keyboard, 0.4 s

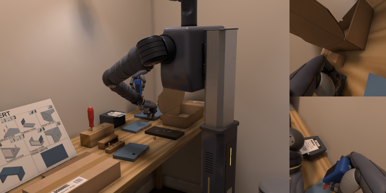R -56 369 1788, -1 100 -4, -99 -1 11, 35, tips 16 20 124, 23 71 125, 5 70 125, -10 43 56, -22 41 51. L 27 539 1719, 7 91 40, -93 21 -32, 0, tips 21 -44 80, 17 -49 125, 6 -44 74, -10 -41 66, -22 -39 60. Base. Camera 569, -1 23 97, 100 4 0

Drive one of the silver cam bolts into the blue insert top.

R> x14 L> index 1 -1 0
